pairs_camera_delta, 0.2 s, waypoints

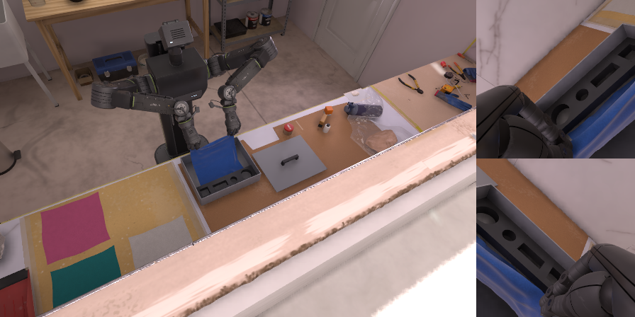R -193 -58 1321, -3 54 84, 53 72 -45, 0, tips 13 37 105, 18 41 105, 7 43 108, -10 38 102, -24 40 92. L -43 -119 1375, -12 58 81, -42 -77 49, 0, tips 13 -33 105, 18 -38 104, 5 -40 106, -11 -38 102, -24 -40 92. Base. Camera 1248, 7 -56 -83

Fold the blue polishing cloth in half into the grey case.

R: position x=+0 y=-4 z=-5 rotation rx=+0.0 ry=+0.0 rz=+0.1 thumb thumb_x=+3 thumb_y=+26 thumb_z=-12 index index_x=-1 index_y=-13 index_z=-7 middle middle_x=-2 middle_y=-11 middle_z=-6 ring ring_x=+0 ring_y=+1 ring_z=+0 little little_x=+0 little_y=+0 little_z=+0 | L: position x=-1 y=-4 z=-5 thumb thumb_x=+2 thumb_y=-25 thumb_z=-11 index index_x=-2 index_y=+10 index_z=-5 middle middle_x=-1 middle_y=+8 middle_z=-4 ring ring_x=+0 ring_y=+0 ring_z=+0 little little_x=+0 little_y=+0 little_z=+0 | base forward=+0 left=+0 turn_left=+0.0
